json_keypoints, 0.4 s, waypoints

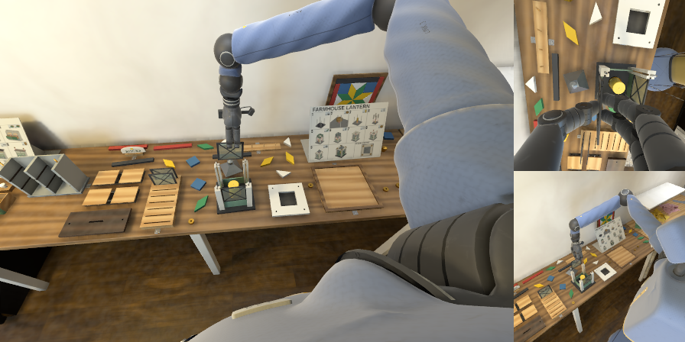R 777 -212 287, -2 8 -100, -96 27 4, 0, tips 0 -9 175, 15 11 178, -15 11 178. Base. Camera 129 -38 902, 58 -26 -77, -40 -91 0
{"arm": {"points": [778.8, -221.8, 406.3, 786.2, -215.0, 286.3, 767.0, -209.5, 287.1], "thumb": [0.0, -9.5, 175.4], "index": [15.2, 11.3, 177.7], "middle": [-15.2, 11.2, 178.0]}, "base": [0.0, 0.0, 0.000]}

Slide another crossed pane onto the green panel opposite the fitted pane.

{"arm": {"points": [763.8, -216.9, 405.5, 771.5, -210.3, 285.5, 752.3, -204.8, 286.2], "thumb": [0.0, 4.8, 169.2], "index": [15.2, -4.4, 170.7], "middle": [-15.2, -4.6, 171.0]}}
